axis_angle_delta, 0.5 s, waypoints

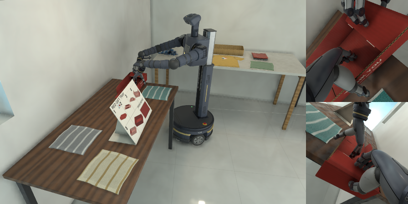R 614 -54 851, 15 27 -95, 46 83 31, 46, tips 15 18 124, 21 77 125, 4 79 125, -12 79 122, -27 81 109. L 625 95 810, -17 15 -97, -74 63 23, 94, tips 15 8 124, 21 -102 126, 4 -101 125, -12 -102 122, -28 -100 105. Base. Camera 919 1998 1703, -19 -85 -50, -97 22 -1

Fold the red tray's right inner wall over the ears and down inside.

right position: 0.1 0.0 -0.5; rotation: -0.85 0.53 -0.01 3.9; gripper: 2.3; thumb: 0.0 0.8 -0.1; index: 0.0 -0.5 0.0; middle: 0.0 -0.5 -0.1; ring: 0.0 -0.7 0.0; little: 0.0 -0.7 0.0
left position: -0.1 0.1 -0.5; rotation: 0.42 0.90 -0.07 1.0; gripper: 9.6; thumb: 0.0 0.0 0.0; index: 0.0 0.0 0.0; middle: 0.0 -0.4 0.0; ring: 0.0 0.0 0.0; little: 0.0 -0.1 -0.1
base: 0.0 0.0 0.0
